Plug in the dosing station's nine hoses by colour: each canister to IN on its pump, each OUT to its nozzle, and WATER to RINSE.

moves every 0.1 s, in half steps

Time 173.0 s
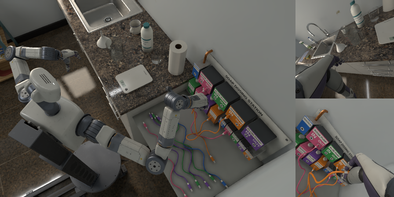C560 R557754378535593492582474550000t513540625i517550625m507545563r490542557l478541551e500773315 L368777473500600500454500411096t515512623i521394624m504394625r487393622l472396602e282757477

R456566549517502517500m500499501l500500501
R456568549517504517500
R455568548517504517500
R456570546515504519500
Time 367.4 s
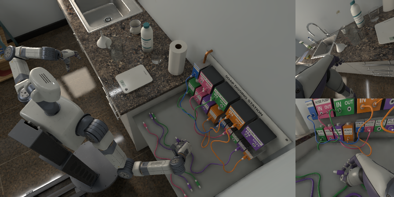C560 R535833359472573562590498544001t515536624i518560626m506544568r490540560l479539554e455835320 L368777473500600500454500411096t515512623i521394624m504394625r487393622l472396602e282757476

R476416482493514475500t500510497i499490497m500500497l500500498
R490436472493528469500t501511496i500489496m500500497r500501497l500501498
R515452465494540471500t501513496i502486496m500500497
R539454460497548473500t501515495i502484494
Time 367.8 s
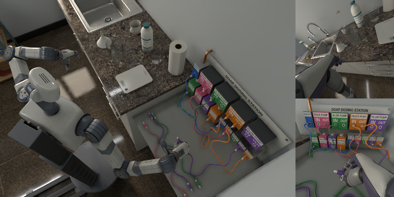C560 R536820353500580560595481524002t515535624i516560626m506544564r490541557l479540552e450837321 L368777473500600500454500411096t515512623i521394624m504394625r487393622l472396602e282757476

R557454457502552480500t501518494i503482493m500501498r500501499l500501499
R564452455505552486500t501516495i503484494
R570452452506554487500t501518494i503483494r499501499l500501499
R572450446508556491500t501520493i503481493r499501499
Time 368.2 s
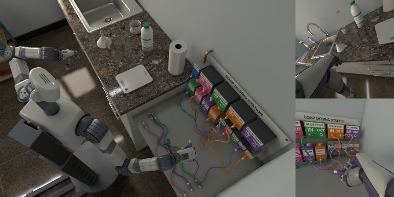C560 R548811345527577558596472492002t515535625i516560626m506545563r490541557l478541551e452838325 L368777473500600500454500411096t515512623i521394624m504394625r487393622l472396602e282757476

R573452445510556495500t501522492i503479492l500501500
R575452443511556497500r500502499
R575452443511556499500t502521492
R573452445510556504500
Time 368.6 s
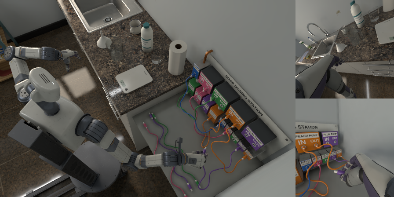C560 R566800331552572546582472450002t515536624i515560626m506545563r490543556l478542551e463835330 L368777473500600500454500411096t515512623i521394624m504394625r487393622l472396602e282757476

R576452448510556509500
R578452455511556515500
R582446468510552519500
R590436484509548526500
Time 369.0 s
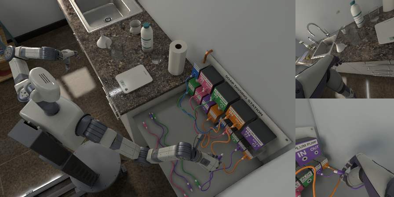C560 R582790322559575531560485422002t515536624i515560626m506545563r490543556l478542551e481823334 L368777473500600500454500411096t515512623i521394624m504394625r487393622l472396602e282757476

R598446504507538528500
R606468525504524520500
R611498543502512510500
R613516550
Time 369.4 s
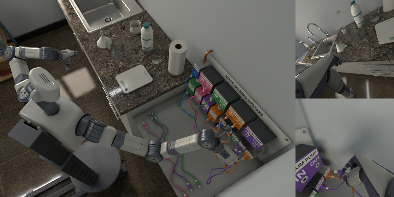C560 R600784326554580525549495413002t515536624i515560626m506545563r490543556l478542551e498800335 L368777473500600500454500411096t515512623i521394624m504394625r487393622l472396602e282757476

R602520548
R583514542
R556506531
R525504517
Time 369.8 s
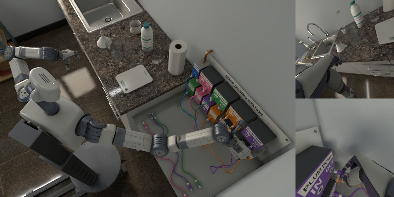C560 R618787334554581525549495413002t515536624i515560626m506545563r490543556l478542551e504786339 L368777473500600500454500411096t515512623i521394624m504394625r487393622l472396602e282757476

Rt501521492i504478491
Rt500515495i503484494
Rt499510497i502489496
hold
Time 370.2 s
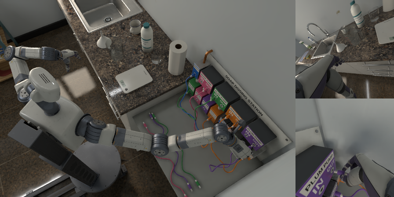C560 R618787334554580525549495413002t514535625i516560626m506545563r490543556l478542551e504786339 L368777473500600500454500411096t515512623i521394624m504394625r487393622l472396602e282757476

hold
R500500500
hold
hold
hold
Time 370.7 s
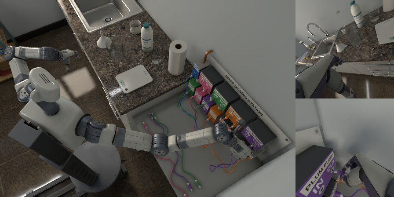C560 R618787334554580525549495413002t514535625i516560626m506545563r490543556l478542551e504786339 L368777473500600500454500411096t515512623i521394624m504394625r487393622l472396602e282757476

R501498501499508501500
R506496503500516500500
R507498504500514500500
R509500505
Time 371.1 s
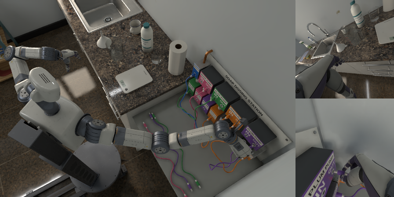C560 R619787334555581521542495410002t514535625i516560626m506545563r490543556l478542551e505783342 L368777473500600500454500411096t515512623i521394624m504394625r487393622l472396602e282757476

R509500505
R507500504
R504500504
Rt501511496i502488496
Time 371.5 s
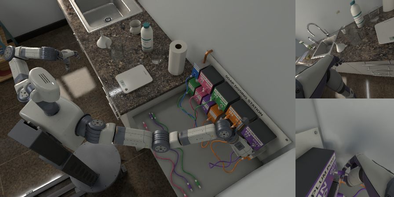C560 R621787335555581521542495409002t513535624i516560626m506545563r490543556l478542551e506781343 L368777473500600500454500411096t515512623i521394624m504394625r487393622l472396602e282757476

Rt502513496i502486496
Rt503516495i503484495
Rt503517494i503482494
Rt503519493i503480492
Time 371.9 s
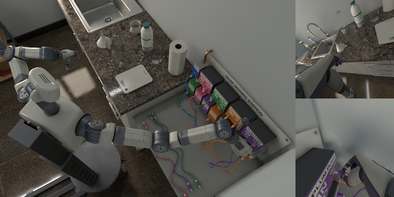C560 R621786335555581521542495409002t513536624i516560626m506545563r490543556l478542551e506781343 L368777473500600500454500411096t515512623i521394624m504394625r487393622l472396602e282757476

Rt503521492i503478491
hold
hold
R494502497
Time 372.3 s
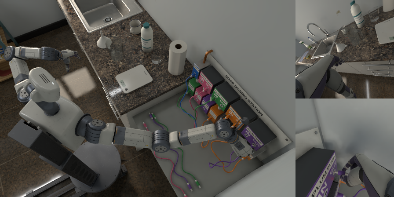C560 R621787335555581521542495409001t513536624i515560626m506545563r490543556l478542551e506781343 L368777473500600500454500411096t515512623i521394624m504394625r487393622l472396602e282757476

R488502492
R490502493t503518494i503482493
Rt503512496i502488496
Rt503510497i502490497
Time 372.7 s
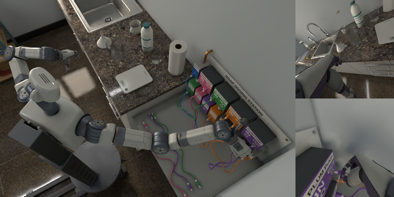C560 R619787334555581521542495409002t514535624i515560626m506545563r490543556l478542551e505784341 L368777473500600500454500411096t515512623i521394624m504394625r487393622l472396602e282757476

Rt502510497
hold
hold
hold
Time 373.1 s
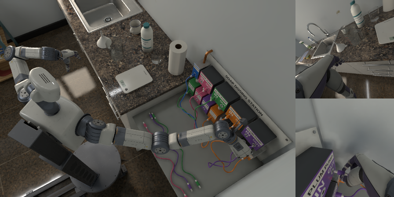C560 R619787334555581521542495409002t514535625i516560626m506545563r490543556l478542551e505784341 L368777473500600500454500411096t515512623i521394624m504394625r487393622l472396602e282757476

hold
hold
hold
hold
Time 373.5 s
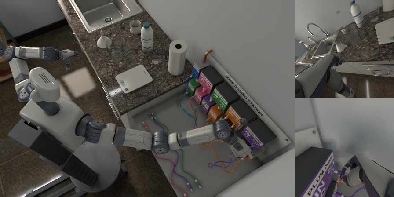C560 R619787334555581521542495409002t514535624i516560626m506545563r490543556l478542551e505784341 L368777473500600500454500411096t515512623i521394624m504394625r487393622l472396602e282757476

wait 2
R499498501
R499498504
R503498505
R507500507
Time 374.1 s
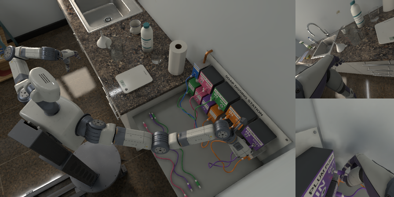C560 R619787335555581521542495409002t514535624i516560626m506545563r490543556l478542551e505783342 L368777473500600500454500411096t515512623i521394624m504394625r487393622l472396602e282757476

R509500505
R509500505
hold
hold
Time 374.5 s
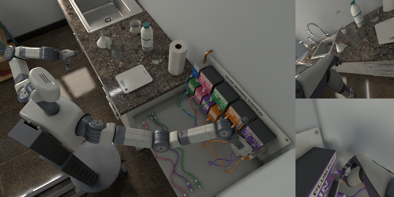C560 R621787336555581521542495409002t514535624i516560626m506545563r490543556l478542551e506781343 L368777473500600500454500411096t515512623i521394624m504394625r487393622l472396602e282757476

hold
hold
hold
hold
R503500503t501513496i502487496
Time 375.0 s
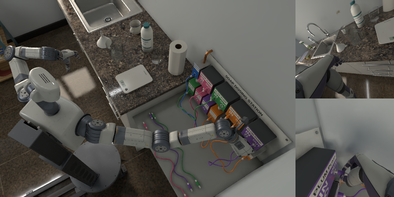C560 R621786336555581521542495409002t514535624i516560626m506545563r490543556l478542551e506781343 L368777473500600500454500411096t515512623i521394624m504394625r487393622l472396602e282757476

R504502504i502486495
R505502507t501514496
R506504508t502516495i502483494
R508504509t503519493i503481493
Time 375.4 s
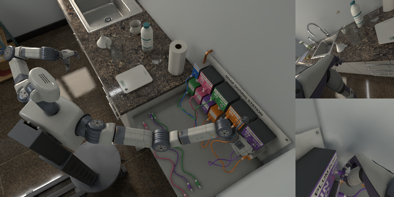C560 R621786336555581521542495409002t513536624i516560626m506545563r490543556l478542551e506780344 L368777473500600500454500411096t515512623i521394624m504394625r487393622l472396602e282757476

R506506511t504521492i504478491
R508506512t504524491i504476490
R509506511t505525490i503473488
R509506511t506525489i500474487
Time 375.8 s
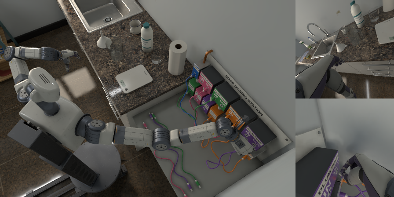C560 R622787338555581521542495409000t512546621i521550623m506545563r490543556l478542551e507779345 L368777473500600500454500411096t515512623i521394624m504394625r487393622l472396602e282757476

R506502505t506517492i500483491
Rt504496503i497504503m500499512r500497510l501497509
hold
Rt506498503i499502502
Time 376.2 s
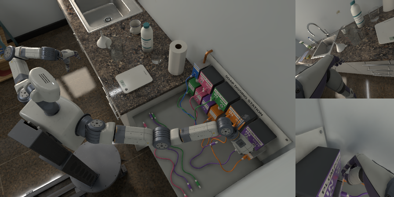C560 R623787338555581521542495409000t510544622i517552624m506543569r490541560l479540555e507778346 L368777473500600500454500411096t515512623i521394624m504394625r487393622l472396602e282757476

Rt504502500i500497499m500500503l500500502
Rt504514495i503486494m500500498r500500499l500501498
Rt504520491i504480491m500500497r500500497l501500497
Rt503511496i502489496m500500497l501501497
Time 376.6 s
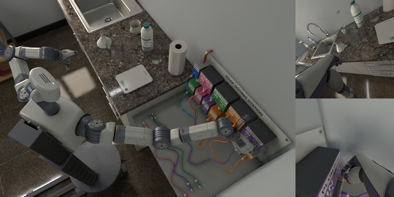C560 R623787338555581521542495409000t513543624i518552625m506544573r490540564l479539558e507778346 L368777473500600500454500411096t515512623i521394624m504394625r487393622l472396602e282757476

Rt502502499i500497499m500500497r500500497l501501497
Ri501498499m500500497r500500497l500500498
Rt502502499m500500497l500500498
Rm500500497r500501498
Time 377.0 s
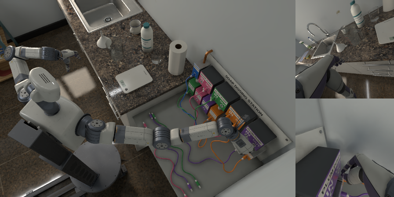C560 R623787338555581521542495409000t513542624i517553625m506544569r490540560l479540555e507778346 L368777473500600500454500411096t515512623i521394624m504394625r487393622l472396602e282757476

R491496495t502501499i500499500m500500499r500501499
R472490486t501494500i499505501m500500502r500500502l500500502
R449484476t501486501i498513501m500500505l500499504
R430482470t501483500i498516500m500500506
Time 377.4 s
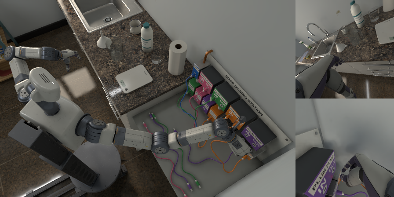C560 R616785335556581521542494409003t514534624i516560626m506543571r490541562l478539557e505784342 L368777473500600500454500411096t515512623i521394624m504394625r487393622l472396602e282757476

R416486474500498500500t501488501m500499503r500500502
R407494478499494499500t500494500m500500502r500500502l500500502
R400504489498488496500r500500502
R398514500497482492500r500500502
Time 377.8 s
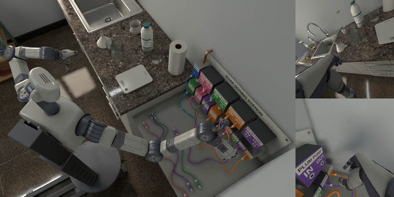C560 R597784332557579523547492412016t515525624i515570625m506543574r490540564l478539559e497801336 L368777473500600500454500411096t515512623i521394624m504394625r487393622l472396602e282757476

R399526514494474486500r500500502
R398538527490464481500
R397546534489458479500
R394552537490454481500e390596485
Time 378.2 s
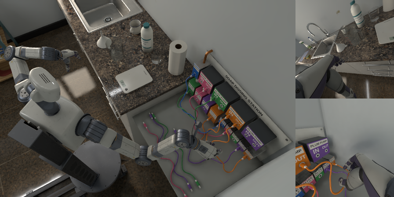C560 R576791338560573532565479427017t515525624i515570625m506543574r490540566l478539560e481823335 L368777473500600500454500411096t515512623i521394624m504394625r487393622l472396602e282757476

R394554537494450486500e390580476
R397556531498448496500e398560470
R401556527501446501500
R404558524503444505500
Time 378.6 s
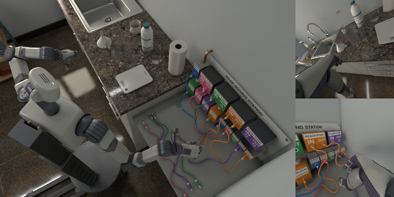C560 R555802345547572551586476454017t515525624i515570625m506543574r490540566l478539560e460836330 L368777473500600500454500411096t515512623i521394624m504394625r487393622l472396602e282757476

R406558524503444508500
R407560526503444511500
R411558530503444511500
R420558536503444511500
